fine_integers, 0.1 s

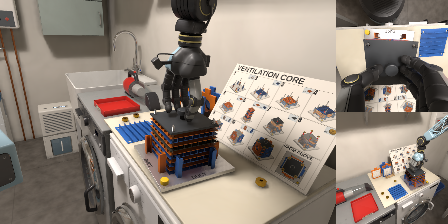R 578 -168 183, 4 7 -100, 42 90 8, 44, tips 0 -35 176, 30 32 178, 0 33 178, -30 33 178. Base. Camera 92 -519 402, 71 60 -36, 65 -76 3
57774,-16783,18337,6739,30451,1194,4420,0,-3476,17575,3034,3210,17824,0,3273,17816,-3034,3261,17788,0,0,0

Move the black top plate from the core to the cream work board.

57782,-16805,18311,6741,30442,1191,4175,0,-3276,17575,3034,3010,17824,0,3074,17816,-3034,3186,17812,13,-8,2
